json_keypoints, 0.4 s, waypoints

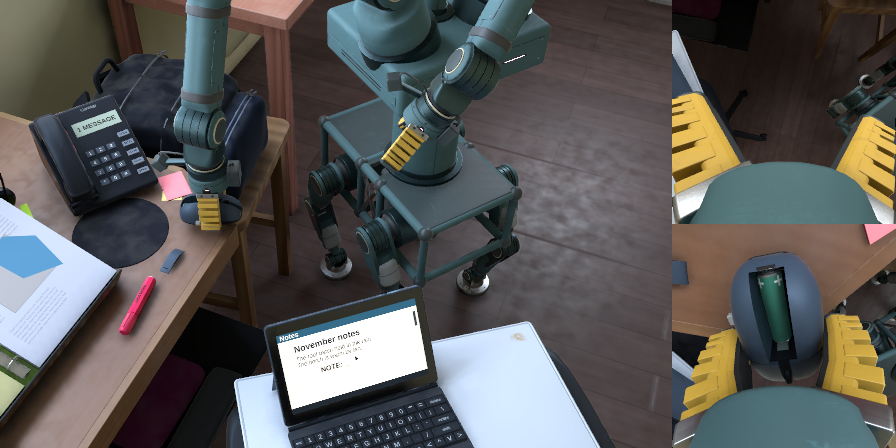R 202 -611 797, 0 0 -100, -86 51 0, 57. L 356 -324 931, -31 -47 -83, -67 72 -17, 87. Camera 1179 -925 1830, -59 34 -73, 51 86 0
{"right": {"points": [202.4, -611.1, 916.5, 235.4, -630.4, 796.4, 168.8, -591.2, 796.6]}, "left": {"points": [392.6, -266.7, 1029.9, 320.1, -284.8, 921.9, 391.6, -362.3, 939.8]}}

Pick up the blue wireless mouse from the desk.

{"right": {"points": [202.1, -611.4, 895.2, 234.0, -619.7, 775.1, 169.7, -601.8, 775.3]}, "left": {"points": [367.8, -301.3, 1002.9, 290.4, -333.0, 901.5, 370.3, -402.2, 918.8]}}
